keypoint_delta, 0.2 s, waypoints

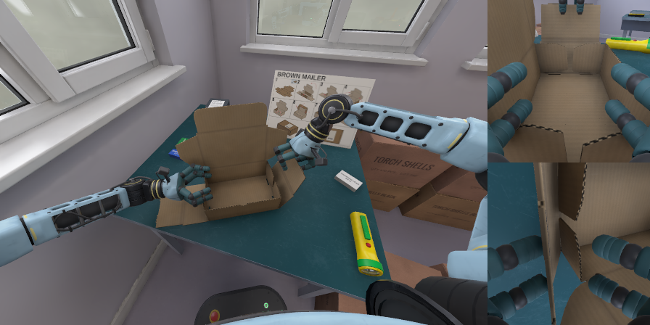R 140 404 349, -38 92 -7, -91 -38 -16, 32, tips 19 -24 109, 19 24 109, -19 24 109, -19 -24 109. L -114 428 309, 98 1 17, 17 0 -98, 67, tips 19 42 126, 19 -42 127, -19 -42 127, -19 42 127. Base. Head -9 47. Camera 533, 0 73 68, 100 0 0

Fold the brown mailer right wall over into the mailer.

R437485490522501503527514504t500501500i500499500m500501500r500500500 L499511501501496495499501504t500500501i500500500m500495500r500501500 B500500500
